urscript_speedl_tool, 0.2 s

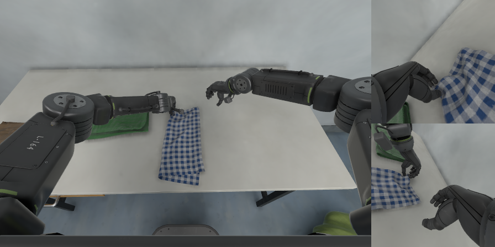R 122 536 507, -5 100 5, -67 -7 74, 40, tips 13 13 105, 18 65 105, 3 66 106, -10 66 102, -24 67 92. L -66 625 521, 1 100 7, -15 7 -99, 15, tips 12 -25 105, 18 -53 105, 3 -54 105, -11 -53 102, -23 -54 92. Base. Head 0 54. Camera 1453, 0 81 58, 100 0 0

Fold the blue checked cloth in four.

speedl(in_tool([0.000, 0.000, 0.000, 0.00, 0.00, 0.00]), a=5) # right
rq_move(128) # right
set_thumb([0.000, 0.000, 0.000]) # right
set_index([0.000, 0.000, 0.000]) # right
set_middle([0.000, 0.000, 0.000]) # right
set_ring([0.000, 0.000, 0.000]) # right
set_little([0.000, 0.000, 0.000]) # right
speedl(in_tool([-0.002, -0.019, 0.001, -0.03, 0.00, 0.00]), a=5) # left
rq_move(186) # left
set_thumb([-0.001, 0.012, 0.000]) # left
set_index([0.000, -0.014, 0.000]) # left
set_middle([0.000, -0.011, -0.001]) # left
set_ring([0.000, -0.014, 0.000]) # left
set_little([0.000, -0.010, 0.000]) # left
set_base([0.000, 0.000, 0.00])
set_head([0.00, 0.00])
